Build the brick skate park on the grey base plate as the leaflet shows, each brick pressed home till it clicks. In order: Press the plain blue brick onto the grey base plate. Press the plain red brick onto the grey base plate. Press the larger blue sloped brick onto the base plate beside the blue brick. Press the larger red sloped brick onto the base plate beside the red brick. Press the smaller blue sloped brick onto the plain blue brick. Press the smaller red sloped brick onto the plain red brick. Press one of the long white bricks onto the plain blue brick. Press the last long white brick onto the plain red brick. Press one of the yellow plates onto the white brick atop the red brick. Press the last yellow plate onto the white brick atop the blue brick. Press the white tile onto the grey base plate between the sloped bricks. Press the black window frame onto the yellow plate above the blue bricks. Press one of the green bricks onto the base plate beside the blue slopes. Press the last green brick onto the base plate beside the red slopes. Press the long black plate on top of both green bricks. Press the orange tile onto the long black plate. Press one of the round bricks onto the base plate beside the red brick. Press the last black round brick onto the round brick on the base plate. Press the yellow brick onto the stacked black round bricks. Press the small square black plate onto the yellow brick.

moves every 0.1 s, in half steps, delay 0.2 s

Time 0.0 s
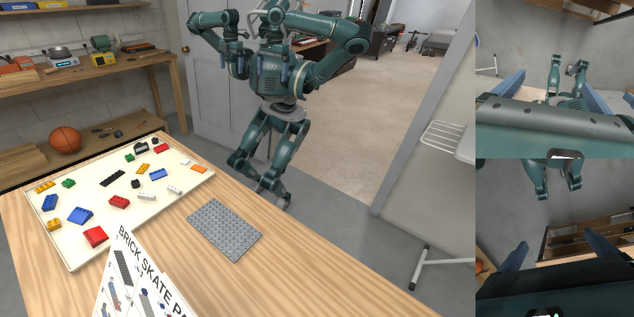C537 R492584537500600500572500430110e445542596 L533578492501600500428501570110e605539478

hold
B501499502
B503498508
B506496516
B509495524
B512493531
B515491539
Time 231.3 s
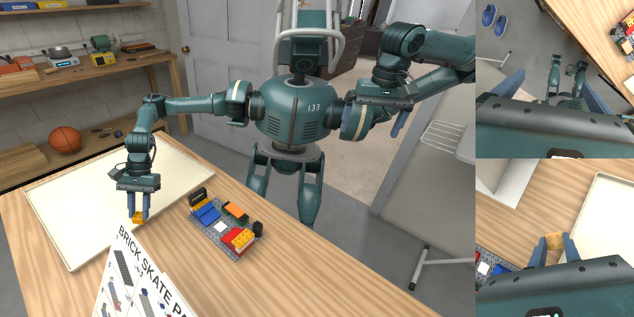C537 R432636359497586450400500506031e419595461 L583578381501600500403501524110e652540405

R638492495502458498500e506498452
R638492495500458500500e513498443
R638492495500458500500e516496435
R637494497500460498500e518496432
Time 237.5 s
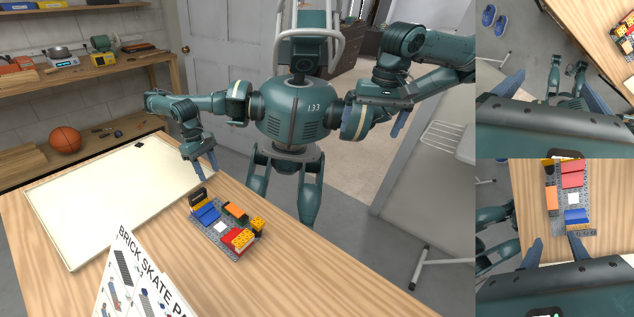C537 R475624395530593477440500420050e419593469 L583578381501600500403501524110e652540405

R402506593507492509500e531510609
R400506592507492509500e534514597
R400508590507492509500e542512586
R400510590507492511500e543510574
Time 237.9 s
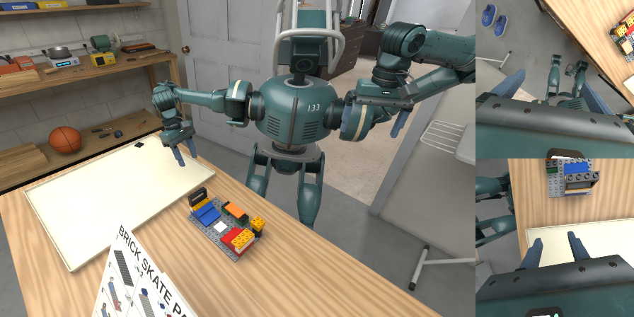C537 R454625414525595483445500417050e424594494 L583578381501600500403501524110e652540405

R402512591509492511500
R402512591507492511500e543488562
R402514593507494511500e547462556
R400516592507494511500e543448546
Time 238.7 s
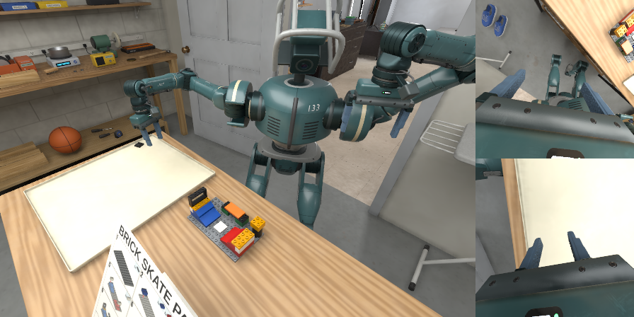C537 R412630452512599494455500411050e441588521 L583578381501600500403501524110e652540405

R409532582505494511500
R418536577505494511500
R434540560505494509500
R452542543505496507500e496514498
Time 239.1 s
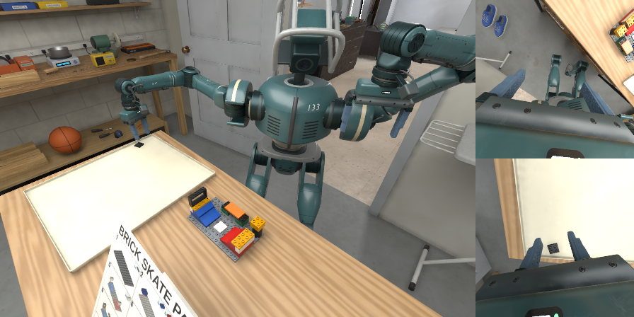C537 R392635470505600497460500408050e444587523 L583578381501600500403501524110e652540405

R471540523503498506500e496512498
R489532509e502508502
R498516502
hold
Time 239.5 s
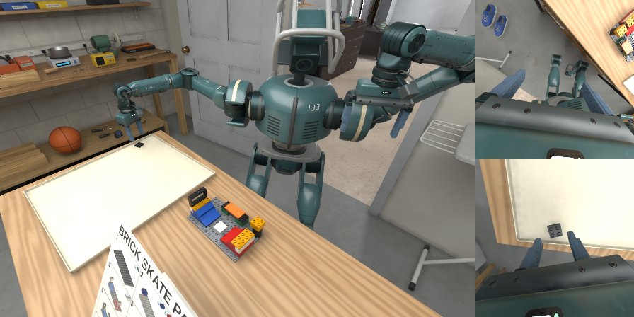C537 R381643480500600500463500407050e443589523 L583578381501600500403501524110e652540405

hold
hold
R502516498
R504532497
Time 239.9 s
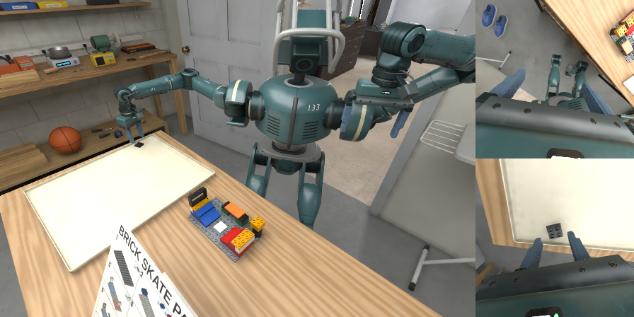C537 R381645480500600500463500407050e443589523 L583578381501600500403501524110e652540405

R502534496498500502500
R502528498
R500518500
R500510500
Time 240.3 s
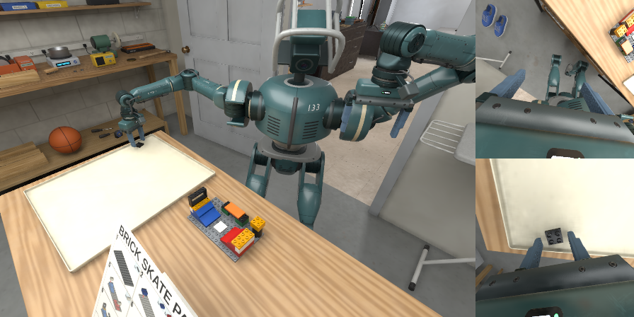C537 R381651479499600499463499407050e443590523 L583578381501600500403501524110e652540405

R500504500
hold
hold
R500500500500500500460
R500500500500500500460
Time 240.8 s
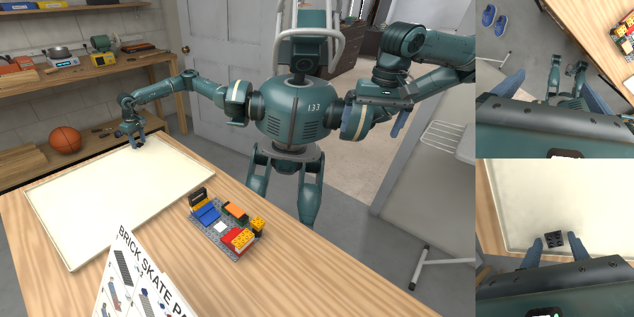C537 R381653479499600499463499407050e443591523 L583578381501600500403501524110e652540405

R500500500500500500460
R500500500500500500464
hold
hold
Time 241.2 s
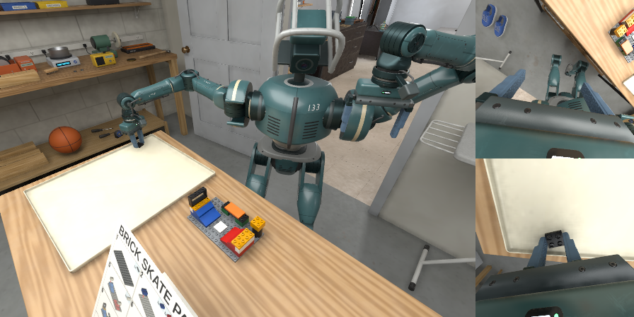C537 R381653479499600499463499407031e443591523 L583578381501600500403501524110e652540405

R500492500
R502480498
R513470490500496500500
R532466472500490500500e505496505
R551464450500484500500e505498505
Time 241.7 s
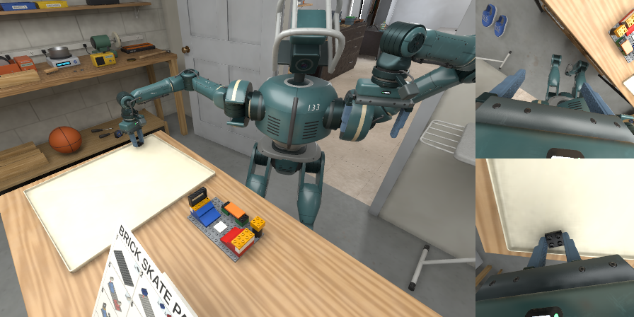C537 R381651479499600499463499407031e444590523 L583578381501600500403501524110e652540405

R569466434500480500500e505498505
R584470424500478498500e498496498
R591472416500476498500e493496493
R594476411500476498500e484496486
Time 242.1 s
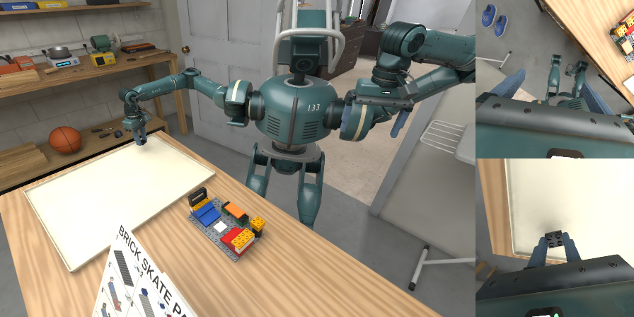C537 R392644470498600499473499404031e445589524 L583578381501600500403501524110e652540405

R596478411500476498500e473502474
R596480409500476498500e462504463
R594482411500476498500e455504454
R596482411500474498500e447508439
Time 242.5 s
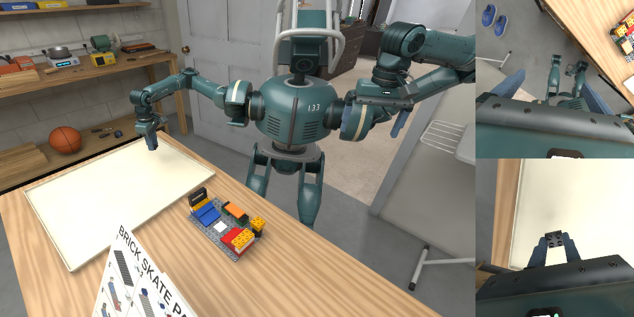C537 R412638452499600500490500400031e442589521 L583578381501600500403501524110e652540405

R598484409498474500500e443510422
R596484409498476500500e440512402
R596486409500476498500
R594486411500476498500
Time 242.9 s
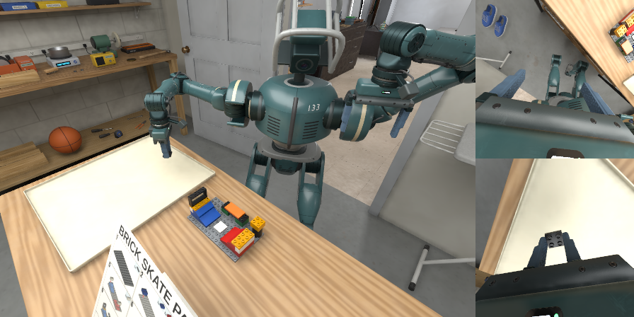C537 R433634433499600499509500400031e431590508 L583578381501600500403501524110e652540405

R596490411500476498500
R596490411500476500500
R596490411500476500500
R598490409498474500500e510508338
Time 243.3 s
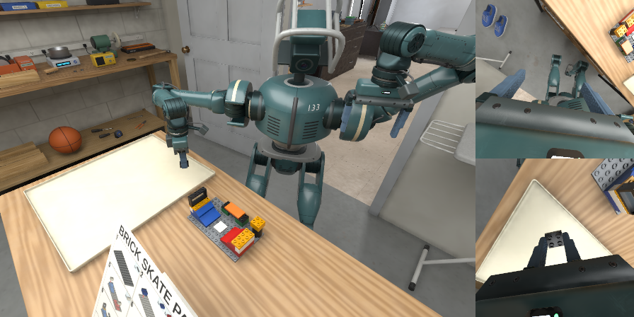C537 R453631414500600500526500404031e420593480 L583578381501600500403501524110e652540405

R598492409498474498500e529500346
R598492409500474498500e542484358 Le500500500
R600494410500476498500e552470371
R598496411498476500500e563468383
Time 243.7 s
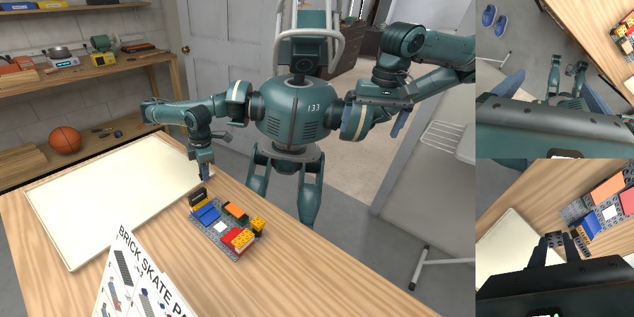C537 R474629395500600500544500410031e421595445 L583578381501600500403501524110e652540405

R596498411498474500500e574476390
R594502411498476500500e579488401
R589508414498478500500e581498413
R580512425498478498500e575502431
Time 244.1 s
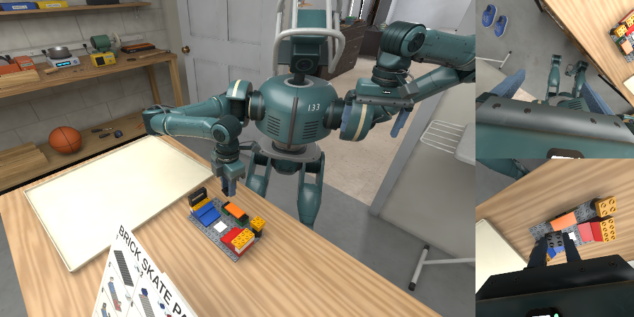C537 R495628377500600501559501420031e435589419 L583578381501600500403501524110e652540405

R564520441498482498500e560504451
R541526461500488500500
R519526478500494500500
R505522493
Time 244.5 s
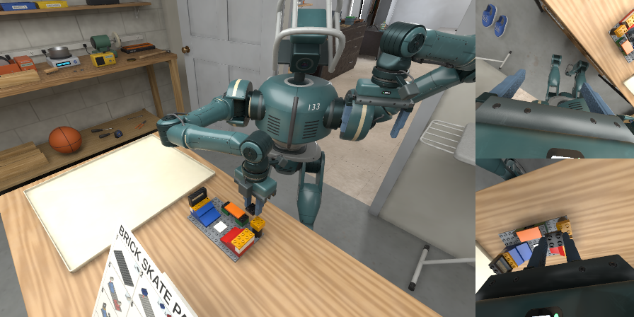C537 R513631361500600501571500429031e451589403 L583578381501600500403501524110e652540405

R500512500498498500500
hold
R498500500
hold
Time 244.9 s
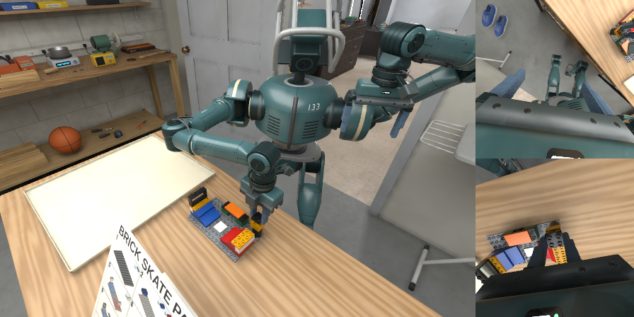C537 R515635359500600500573500432031e454591401 L583578381501600500403501524110e652540405

R498502498500502498500
R498506498
R498510498
R498510500
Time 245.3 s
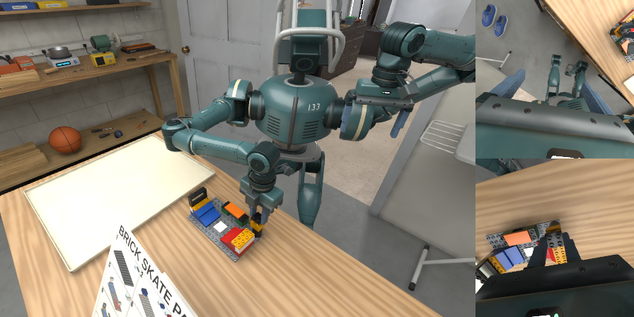C537 R515635359500600500573500431031e454591401 L583578381501600500403501524110e652540405

R500508500
R500506500
R500506500
hold
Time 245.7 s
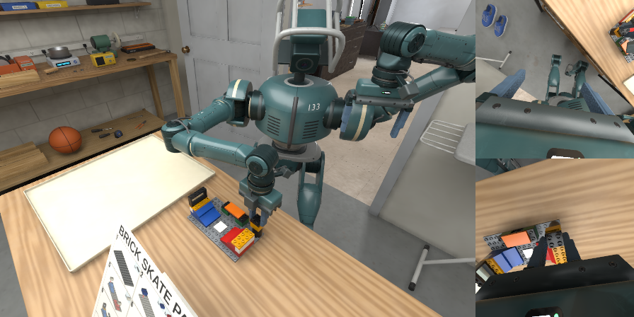C537 R515637358500600500573500431031e453592402 L583578381501600500403501524110e652540405

R500506500500500500500
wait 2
R502502500500500500500
R502500502
R502498502
hold
R500500500
